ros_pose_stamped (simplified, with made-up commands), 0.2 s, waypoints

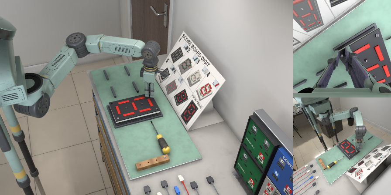R 764 31 67, 0 0 -100, -55 -84 0, 15. Base. Camera 333 -1082 1115, 26 69 -67, 94 -34 0
pose: {position: {x: 0.7644, y: 0.0313, z: 0.0667}, orientation: {x: 0.959, y: -0.285, z: 0.001, w: 0.000}}
gripper: {position: 0.0151}
base: {forward: 0.0000, left: 0.0000, turn_left: 0.000}

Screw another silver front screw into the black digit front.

pose: {position: {x: 0.7649, y: 0.0348, z: 0.0667}, orientation: {x: 1.000, y: -0.023, z: 0.001, w: 0.000}}
base: {forward: -0.0001, left: -0.0001, turn_left: 0.000}
